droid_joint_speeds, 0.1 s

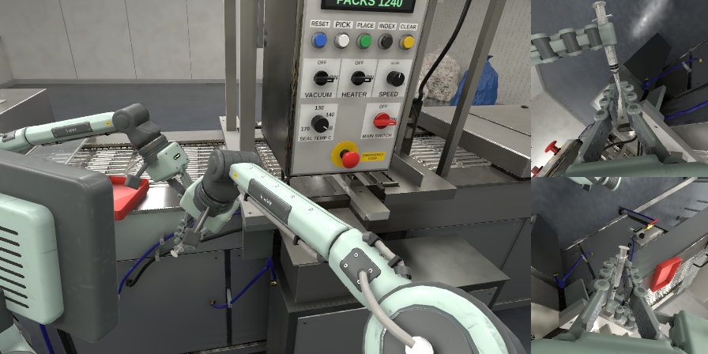R joints -30 145 64 113 -28 56 -130, 402 31 1036, 4 54 -84, -19 83 52, 11. L joints -47 131 81 109 -52 69 -112, 479 56 1049, 21 -52 -82, -4 84 -54, 5. Torso joints 238. Camera 58 -368 1446, 75 47 -46, 55 -83 4

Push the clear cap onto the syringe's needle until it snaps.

[0.00, 0.00, 0.00, 0.00, 0.00, 0.00, 0.00, 1.00, -0.03, 0.04, -0.03, -0.12, 0.00, 0.02, -0.09, 1.00, 0.000]
